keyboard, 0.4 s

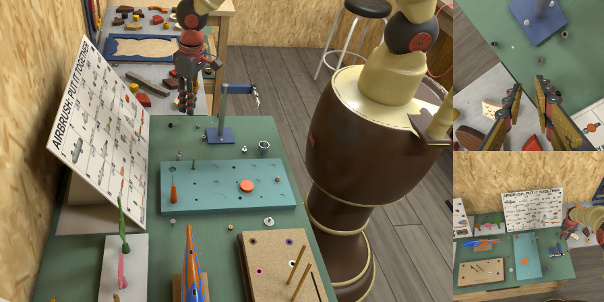R -48 657 892, 0 100 0, -42 0 -91, 22. Base. Camera 713, 7 68 73, 100 -10 0

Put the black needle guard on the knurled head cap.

> a43 f6 s35
